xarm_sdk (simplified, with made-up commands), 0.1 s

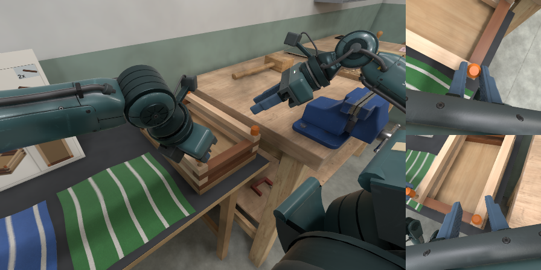R 352 -436 179, 64 38 -67, 51 -86 0, 38. L 345 -244 128, 13 -50 -86, -96 -27 0, 21. Base. Head -39 38. Camera 96 -54 423, 61 -50 -61, -63 -78 0
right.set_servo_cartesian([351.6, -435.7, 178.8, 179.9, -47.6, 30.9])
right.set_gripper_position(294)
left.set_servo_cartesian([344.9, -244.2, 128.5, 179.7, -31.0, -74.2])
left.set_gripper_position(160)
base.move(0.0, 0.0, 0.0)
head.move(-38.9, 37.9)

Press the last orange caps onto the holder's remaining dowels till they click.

right.set_servo_cartesian([351.9, -435.8, 179.0, 179.9, -47.6, 30.9])
left.set_servo_cartesian([344.9, -244.3, 122.5, 179.7, -31.0, -74.3])
left.set_gripper_position(83)
base.move(0.0, 0.2, 0.0)
